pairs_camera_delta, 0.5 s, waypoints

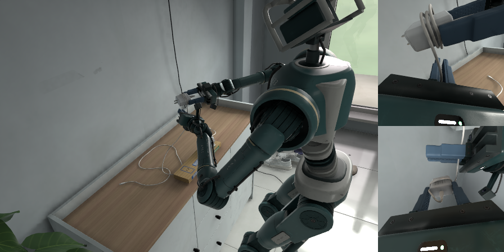R -5 -125 1213, -89 29 -34, 44 65 -62, 52. L -35 -66 1255, -44 -44 78, 82 16 55, 7. Base. Camera 809, -8 -86 -50

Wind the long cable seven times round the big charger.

R: position x=+0 y=+0 z=+0 rotation rx=-44.8 ry=+13.4 rz=-17.3 grip=-8 | L: position x=-1 y=+0 z=+1 rotation rx=-0.5 ry=-0.5 rz=+0.9 grip=-3
